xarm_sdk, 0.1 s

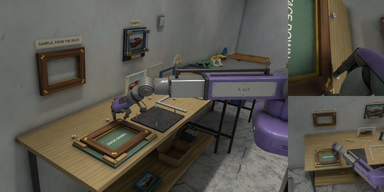R 744 172 48, 18 -43 -88, 89 46 -4, 16, tips 15 23 122, 15 72 123, 7 35 81, -9 30 76, -18 31 66. Base. Camera 309 1113 578, 30 -88 -37, -94 -35 6
arm.set_servo_cartesian([744.5, 172.4, 48.2, -177.3, 28.0, 118.5])
arm.set_gripper_position(142)
arm.move_thumb(14.8, 22.8, 122.2)
arm.move_index(15.1, 71.8, 123.2)
arm.move_middle(6.8, 34.9, 81.5)
arm.move_ring(-8.9, 30.4, 75.6)
arm.move_little(-17.7, 31.2, 65.7)
base.move(0.0, 0.0, 0.0)

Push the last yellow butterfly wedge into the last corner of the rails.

arm.set_gripper_position(143)
arm.move_thumb(15.0, 22.1, 122.2)
arm.move_index(14.8, 71.5, 123.4)
arm.move_middle(5.8, 35.7, 86.8)
arm.move_ring(-8.8, 31.4, 77.8)
arm.move_little(-17.7, 32.2, 69.3)
base.move(0.1, 0.1, 0.0)
